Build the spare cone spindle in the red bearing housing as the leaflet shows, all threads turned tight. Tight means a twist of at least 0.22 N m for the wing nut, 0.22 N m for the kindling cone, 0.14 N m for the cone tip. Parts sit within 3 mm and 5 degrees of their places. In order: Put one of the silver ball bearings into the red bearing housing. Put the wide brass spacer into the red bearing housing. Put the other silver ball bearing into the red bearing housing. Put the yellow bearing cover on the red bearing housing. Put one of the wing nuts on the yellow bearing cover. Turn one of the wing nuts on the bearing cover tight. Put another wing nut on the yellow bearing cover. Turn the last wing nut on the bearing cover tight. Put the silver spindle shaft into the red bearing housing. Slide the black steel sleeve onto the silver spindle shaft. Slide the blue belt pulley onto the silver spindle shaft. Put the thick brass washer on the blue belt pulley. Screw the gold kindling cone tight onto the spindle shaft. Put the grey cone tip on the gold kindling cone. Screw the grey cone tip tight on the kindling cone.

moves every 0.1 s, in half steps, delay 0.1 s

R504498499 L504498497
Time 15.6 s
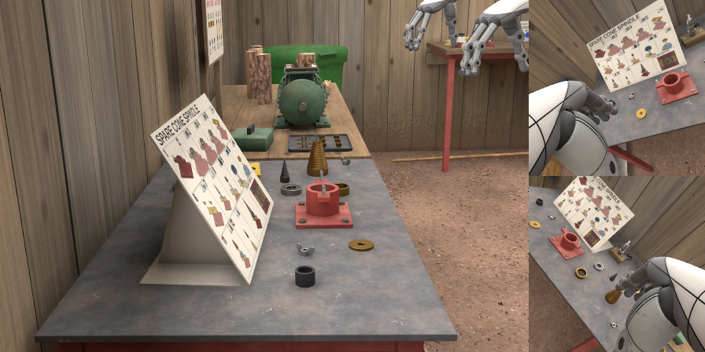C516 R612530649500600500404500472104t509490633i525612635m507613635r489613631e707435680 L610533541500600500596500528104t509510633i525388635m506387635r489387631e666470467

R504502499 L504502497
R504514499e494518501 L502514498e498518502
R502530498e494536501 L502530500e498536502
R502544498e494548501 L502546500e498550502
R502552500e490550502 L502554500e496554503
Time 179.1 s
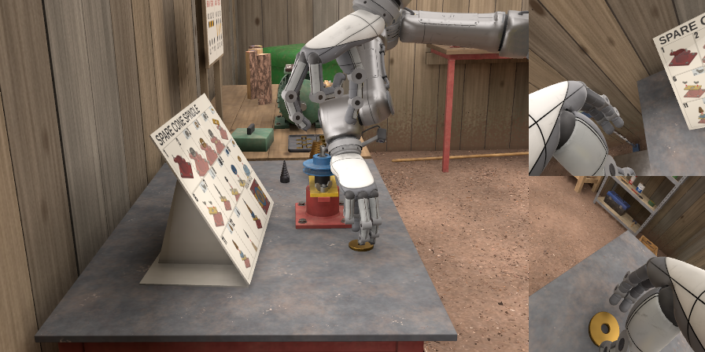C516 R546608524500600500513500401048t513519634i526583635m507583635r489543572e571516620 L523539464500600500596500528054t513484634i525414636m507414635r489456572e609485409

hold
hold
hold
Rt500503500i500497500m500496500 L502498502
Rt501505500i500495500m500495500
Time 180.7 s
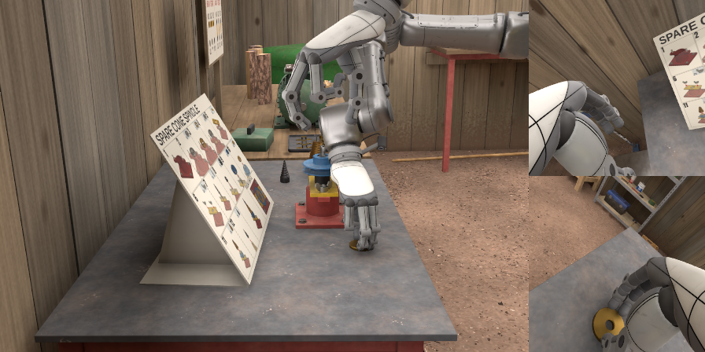C516 R546611524500600500512500401030t515528633i525575635m507575635r489544568e571517619 L523539464500600500596500528054t513484634i525414636m507414635r489456572e609485409

Rt500505499i500497500m500496499r500501499
R502500502t500506499
Rt500507498i499497499m500495498r500501498
Rt500508498i499497499
Rt500509498i499497499m500494498
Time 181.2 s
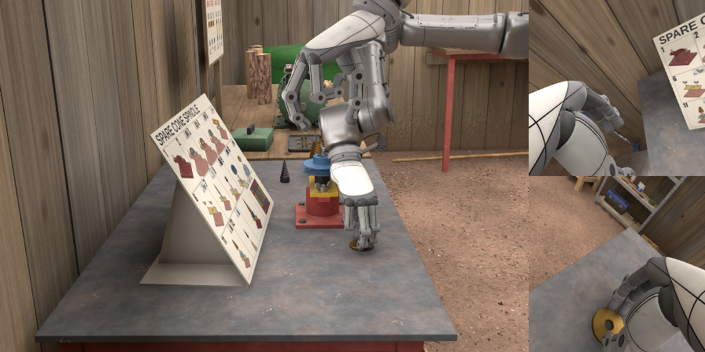C516 R546610524500600500512500401029t515529633i525573634m507575635r489545566e571517619 L523539464500600500596500528054t513484634i525414636m507414635r489456572e609485409

Rt500510498i500497500r500500499
Rt500512497m500493498r500500499
Rt501513497i500496499
Rt501514497m500492498r500500499
Rt501515496i499495499m500491497r500500499
Rt501516496r500501498
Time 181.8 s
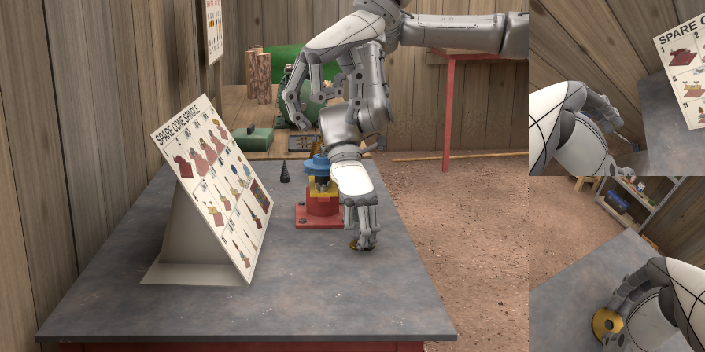C516 R546610524500600499512499401028t515530633i525572635m507575635r489545564e571517619 L523539464500600500596500528054t513484634i525414636m507414635r489456572e609485409

R502500502t501517495i499494498
Rt501518494i499493498m499490496
Rt501519494m499489496
Rt501520494i499492498r500500499
Rt501521493i499491498m500488496
Rt502522493
Rt502523492i499490497m500487495r500500499
Rt502524492
Rt502526491i498489497m500486495r500501499
Rt502526491
R502498502t502526491r500501499
R502494502t502526491
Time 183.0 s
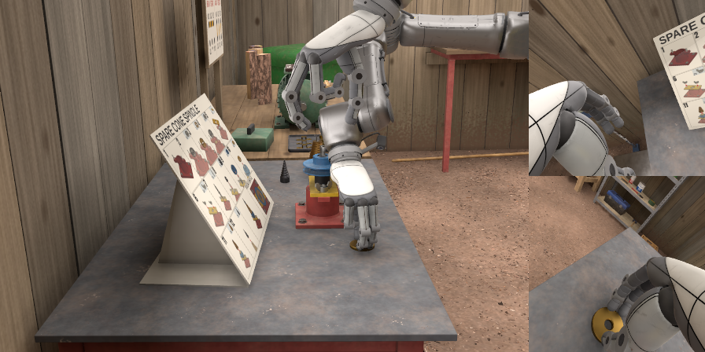C516 R546610524500600499512499401027t515530634i525572635m506575635r489547561e571518619 L523539464500600500596500528054t513484634i525414636m507414635r489456572e609485409

R502488502t502526491
R502474502t502526491
R502450502t502526491
R502422502t502526491e508458509
R502392500t502526491e512442510
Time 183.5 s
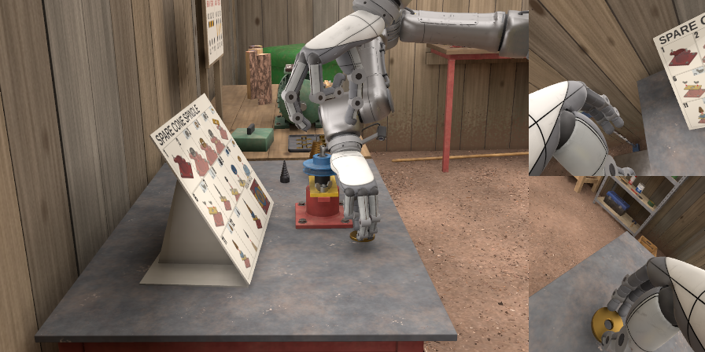C516 R546604524500600499512500401027t515530634i525572635m506575635r489547560e572515621 L523539464500600500596500528054t513484634i525414636m507414635r489456572e609485409

R501376508t502526491e517440519
R494376527t502526491e522450533
R485394555t502526491
R474422587t502526491
R463448611t502526491e530504574
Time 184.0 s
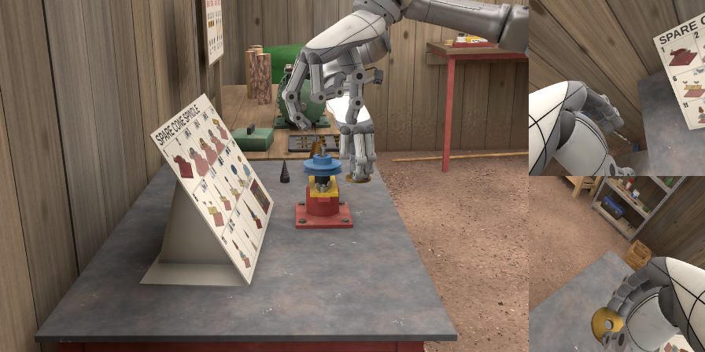C516 R544576531499600499513499401027t515530634i525572635m506575635r489547560e577500628 L523539464500600500596500528054t513484634i525414636m507414635r489456572e609485409

R460458624t502526491e532508572
R463460620t502526491e533508566
R467464609502500500500t502526491e529508552
R472478590t502526491e520510537
R480498564t502526491e510516523
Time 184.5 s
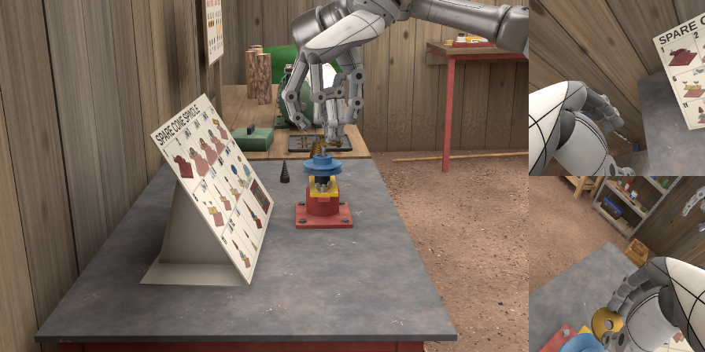C516 R533565561499600499512499401027t515530634i525572635m506575635r489547560e587501649 L523539464500600500596500528054t513484634i525414636m507414635r489456572e609485408

R490514538t502526491e502516510
R495512519t502526491
Rt502526491
Rt502526491
Rt502526491
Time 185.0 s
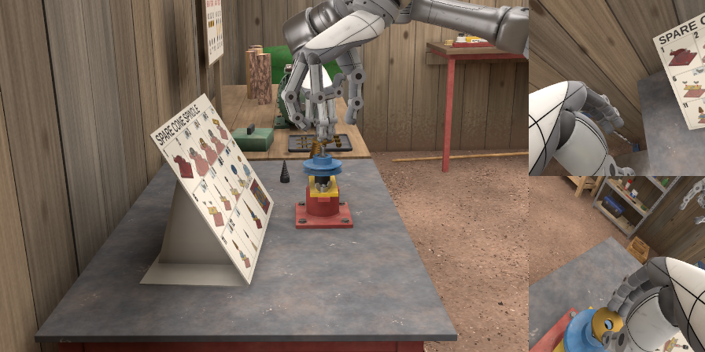C516 R532567566500600500512500401027t515530634i525572635m506575635r489547560e587503650 L523539464500600500596500528054t513484634i525414636m507414635r489456572e609485409

R502500502t502526491
R500504500t502526491
R500508500t502526491
R500510500t502526491
R502510502t502526491
R502510502t502526491
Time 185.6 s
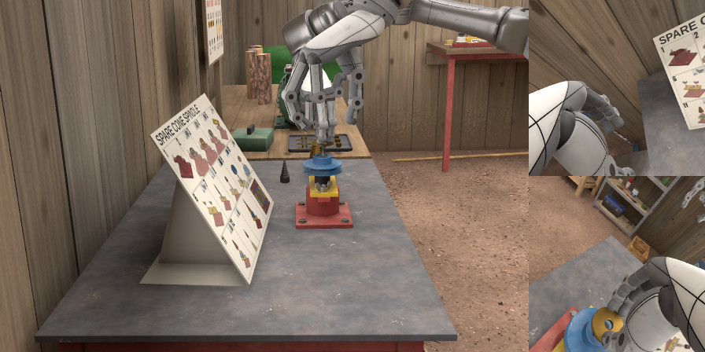C516 R531569566500600500512500401027t515530634i525572635m506575635r489547560e587503650 L523539464500600500596500528054t513484634i525414636m507414635r489456572e609485409

R502512502t502526491
R502512502t502526491
R502510502t502526491
R502508502t502526491
R502510502t502526491
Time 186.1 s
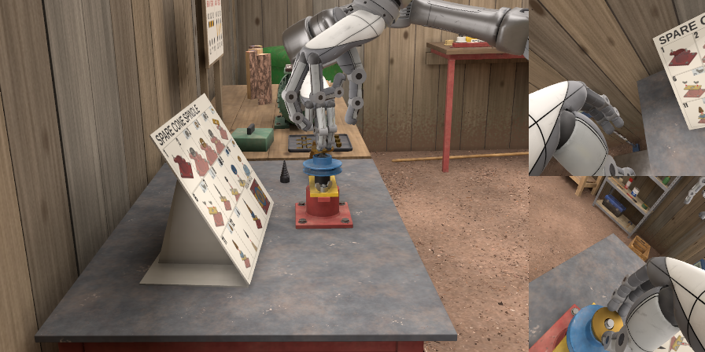C516 R531572566500600500512500401027t515530634i525572635m506575635r489547560e587505650 L523539464500600500596500528054t513484634i525414636m507414635r489456572e609485409

R502510502t502526491
R502510502t502526491
R502506500t502526491
Rt502525491
R504500501t502526491
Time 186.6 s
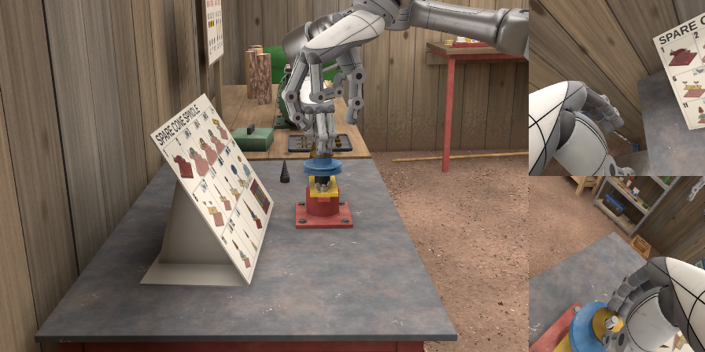C516 R531575566500600500512500401027t515530634i525572635m506575635r489547560e586507650 L523539464500600500596500528054t513484634i525414636m507414635r489456572e609485409

Rt502526491
Rt502526491
Rt501521493i499492498m500489496r500499501
Rt500507498i500499499m500497498r500498505
Rt499494500i500507500m500504499r500496508
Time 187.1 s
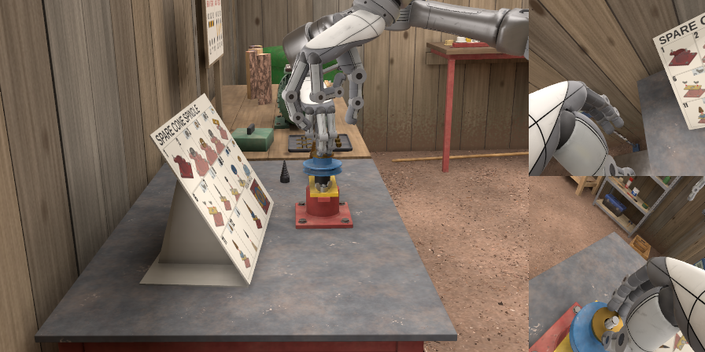C516 R531575566500600500512500401027t515530634i525572635m506575635r489546562e586507650 L523539464500600500596500528054t513484634i525414636m507414635r489456572e609485409

Rt498491501i500508501m500506500r500497508
Rt498489501i500509501m501506501r500499506
Rt498490501m500503501
Rt499497500i500501500
Rt500501500r500500501
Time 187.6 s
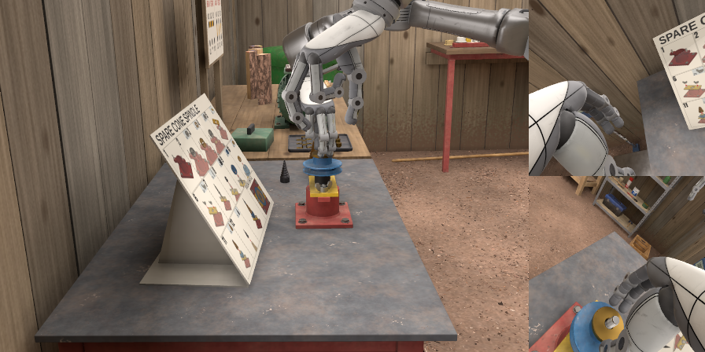C516 R531575566500600500512500401046t513519634i526582635m507581636r489543571e586507650 L523539464500600500596500528054t513484634i525414636m507414635r489456572e609485409

R502496500
R502494500
R503474504e499486494
R501446508e506474499
R505440542500504500500e524474522
R508454588500512500500e545484551
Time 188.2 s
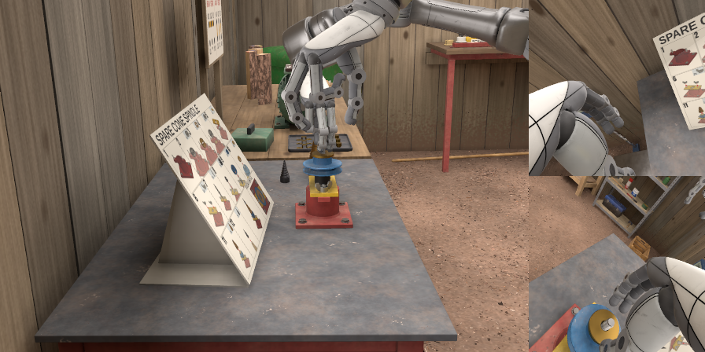C516 R531570566500600500513500401044t514521634i525581635m506581636r489543571e587504650 L523539464500600500596500528054t513484634i525414636m507414635r489456572e609485409

R510478626500516500500e560494569
R511490640500516500500e566500570
R513498640500516498500e565504564
R512498638500516498500e564504556
R510498638500516500500
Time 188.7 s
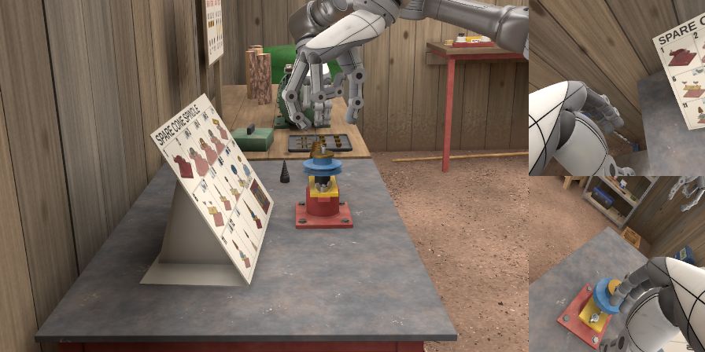C516 R533565595500600500500500400044t514521634i525581635m506581636r489543571e603501667 L523539464500600500596500528054t513484634i525414636m507414635r489456572e609485409

R512500638502516500500
R512498638502516500500e552506536
R510500638502516500500e547504529
R510508634502516500500e538508524
R510522626502516500500e530514519
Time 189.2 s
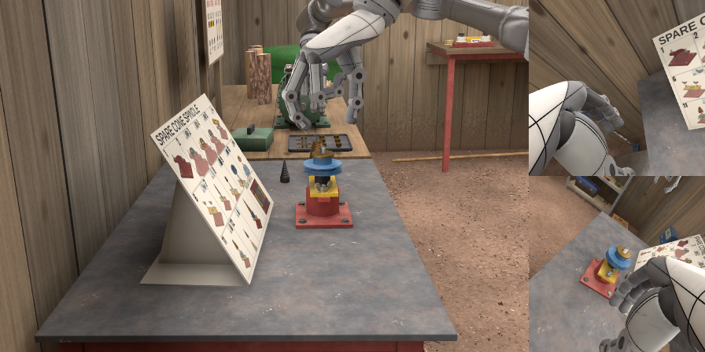C516 R535564631499600499486499401044t514521634i525581635m506581636r489543571e619502679 L523538464500600500596500528054t513484634i525414636m507414635r489456572e609485409

R509548590500512500500e512520512
R505578542
R501580508
R502566498
R502536498502500500500
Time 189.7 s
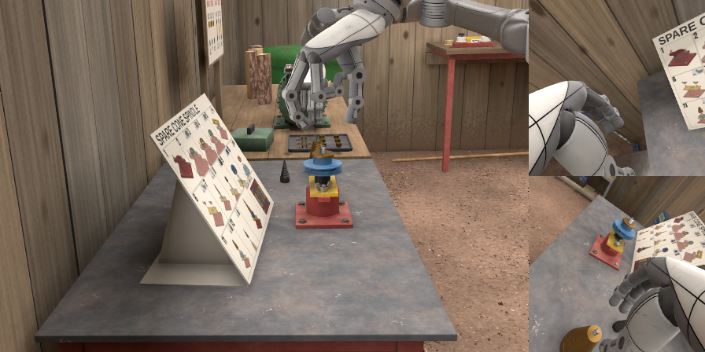C516 R536578650500600499478499402044t514521634i525581635m506581636r489543571e623508682 L523538465500600500596500528054t513484634i525414636m507414635r489456572e609485409

R504514497
hold
hold
hold
hold
R502496498
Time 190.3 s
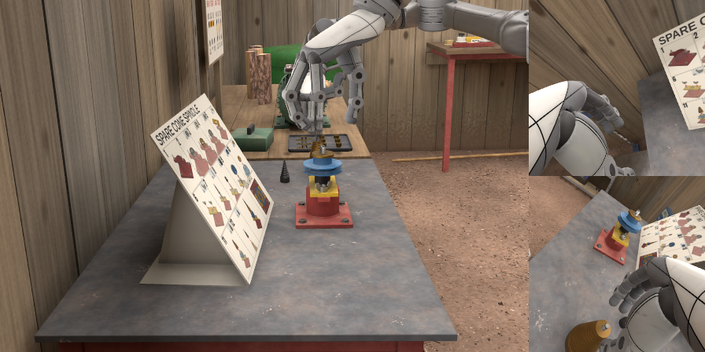C516 R536583650500600500478500402044t514521634i525581635m506581636r489543571e622510682 L523538464500600500596500528054t513484634i525414636m507414635r489456572e609485409

R501496496
hold
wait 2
R502496500 L502496500
R502488500e493488497 L502488500e494490503
R502472500e493474497 L502474500e494474503
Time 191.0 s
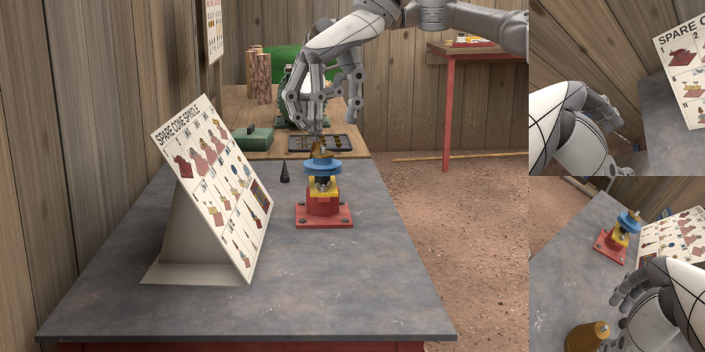C516 R536583649500600500478500402044t514521634i525581635m506581636r489543571e622510682 L523538464500600500596500528054t513484634i525414636m507414635r489456572e609485409

R502456500e493460497 L504458497e494460503
R502446500e493456497 L504446497e496454503
R502440500e495452497 L502440500e497452505
R502448498e495458497 L502450500e495456505
R502456498e493462497 L502458500e494460503
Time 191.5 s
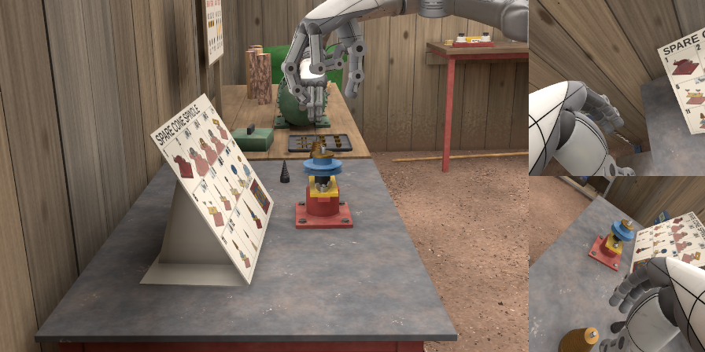C516 R536572649500600500478500402044t514521634i525581635m506581636r489543571e622500682 L523528464500600500596500528054t513484634i525414636m507414635r489456572e609475409

R502458498e493462497 L502458500e494460503
R502458500e493462497 L502458500e494460503
R504458499e493462497 L504458499e494460503
R504458499e493462497 L504460497e494460501
R502460498e491462497 L502462498e494458501
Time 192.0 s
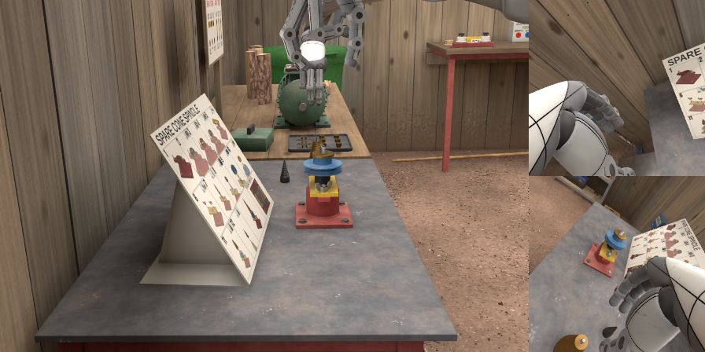C516 R536561649500600500478500402044t514521634i525581635m506581636r489543571e622487682 L523516465500600500596500528054t513484634i525414636m507414635r489456572e609463409

R502472498e491468497 L502472500e494464503
R502488500
L502496500
hold
hold
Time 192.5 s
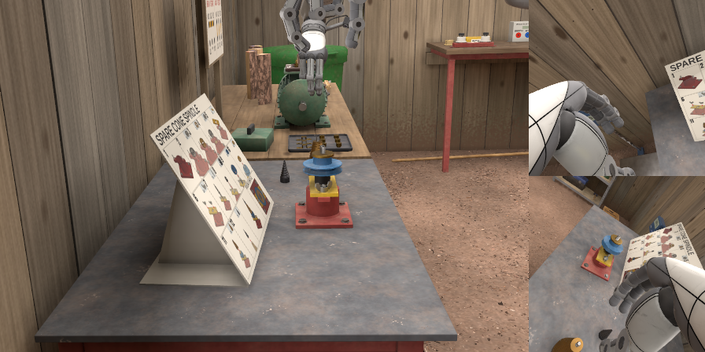C516 R536557649500600500478500402044t514521634i525581635m506581636r489543571e622483682 L523512465500600500596500528054t513484634i525414636m507414635r489456572e609458409

hold
hold
Lt499503501i499496501m499507497
Lt498512502i496487502m499523486
Lt497520501i494479500m499535466
Lt496521498i493479497m500529456
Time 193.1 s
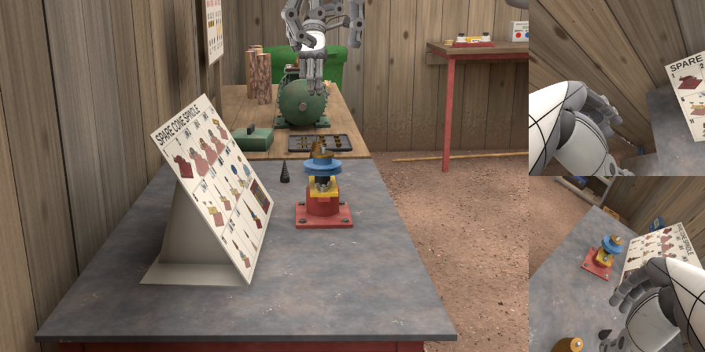C516 R536556649500600500478500402044t514521634i525581635m506581636r489543571e622483682 L523512465500600500596500528061t511496636i522401637m506437620r489456572e609458409

Lt498515497i494487497m501516465
Lt499507498m501505482
Lm501502492
Lm500500494
R502502498t500498500i500501500m500502500 L503502504502502500500t500499500i500501500
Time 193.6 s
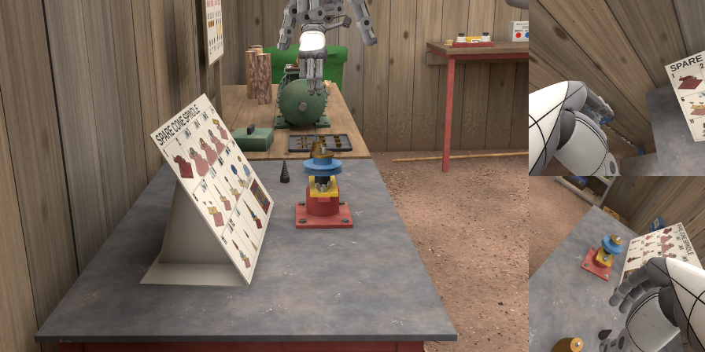C516 R536556649500600500478500402044t514521634i525581635m506581636r489543571e622483682 L523512465500600500596500528074t509510633i516388634m507453582r489456572e609458409

R502520498t499495500i500505500m500505500 L505514528507506503500
R502546500t499492500i500508500m500508500 L505532556515512504500
R502572500 L506550586523520504500
R502586500 L507564606529526505500
R502586498i500501500e474538492 L509570616531528505500
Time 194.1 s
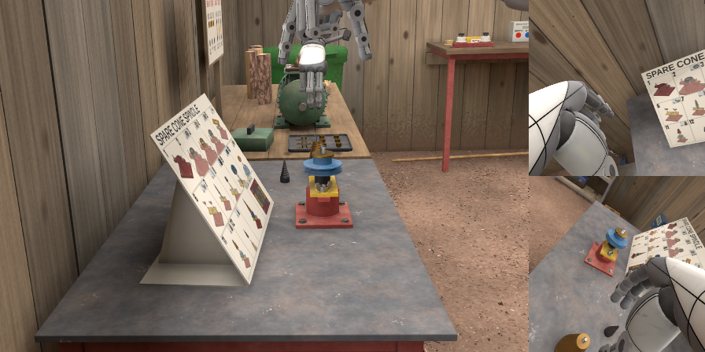C516 R536570649500600500478500402059t512513634i525589635m506589636r489543571e619489682 L523521481498599514599500515072t509509633i516389634m506453580r489456572e605462410

R502574500e478532491 L509570618533528503500
R502554498 L509570618535528500500
R504536499 L507572618535526500500e442550530
R502516500 L507572618535526500500e437556539
R502504500 L508572620534528498500
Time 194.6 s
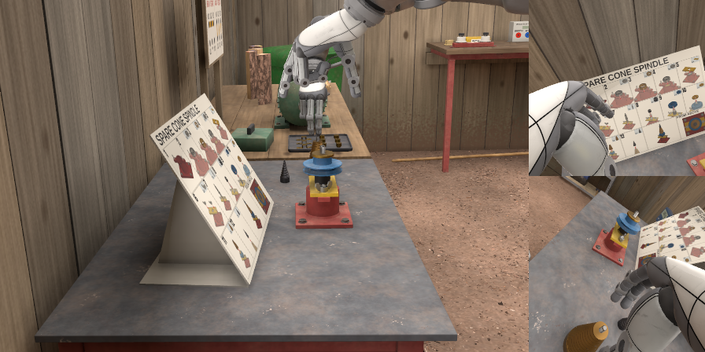C516 R536583649500600500478500402060t512513634i525589635m506589636r489543571e616494681 L525539513504591540600500491072t509509633i516389634m506453580r489456572e591473416

L507572618534528495500
L505572619534528495500
L503572619533526493500
L503574615531524493500
L503578593527520494500
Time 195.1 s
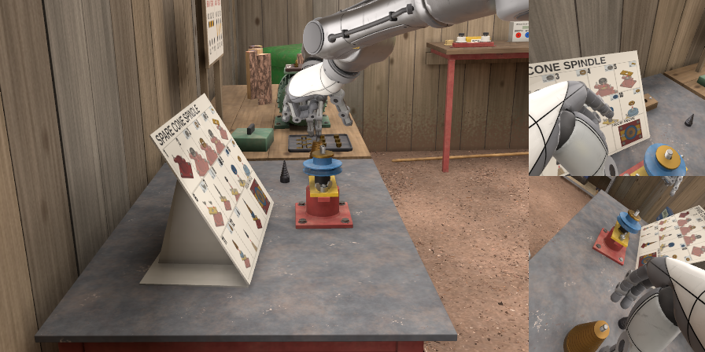C516 R536583649500600500478500402060t512513634i525589635m506589636r489543571e616495681 L526555541520579559595499469072t509509633i516389634m506453580r489456572e579492426

L504578564519514495500
L503568530512506498500
L504552510
L502528500
hold
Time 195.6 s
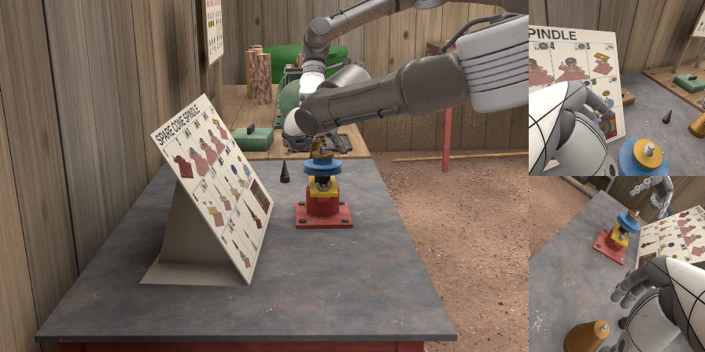C516 R536583649500600500478500402060t512513634i525589635m506589636r489543571e617494681 L526572553527571565592500461072t509509633i516389634m506453580r489456572e575519435

hold
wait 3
R504496497 L503498495
L503498493
hold
hold
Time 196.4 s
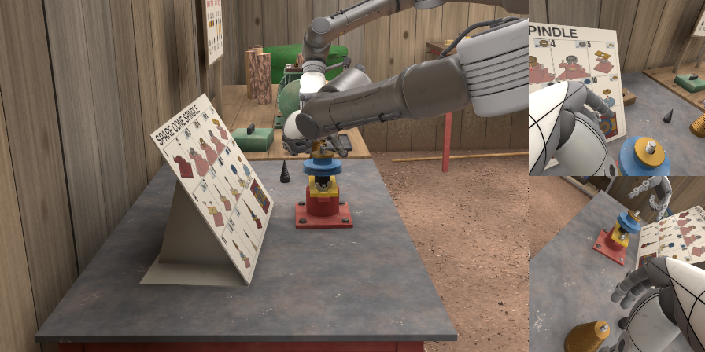C516 R536583649500600500478500402060t512513634i525589635m506589636r489543571e617494681 L526572553527571565592500462072t509509633i516389634m506453580r489456572e575519435

hold
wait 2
R504514497 L508508509
R504534497 L513520518
R502556498 L517534532e487510531
R502566498 L519540540e482512541
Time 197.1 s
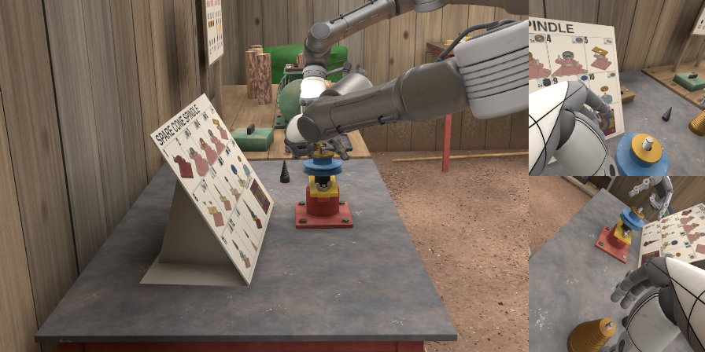C516 R537588649500600500478500402060t512513634i525589635m506589636r489543571e616496681 L527575555527571565592500462072t509509633i516389634m506453580r489456572e575520436

R504568497 L519542541e483512543
R504560497 L518536536e486512539
R502544498 L514526526e489510532
R504530497 L513518518e493508521
R502512498 Le496508513
